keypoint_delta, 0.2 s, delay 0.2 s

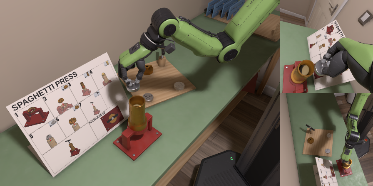R -29 512 604, 0 100 0, -99 0 -17, 9, tips 14 31 125, 24 56 126, 6 55 125, -10 43 56. Base. Camera 796, 0 68 73, 100 1 0

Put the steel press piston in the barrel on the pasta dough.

R512521467490500500510500499t502513497i498491496m500496499r500500500 B500500500
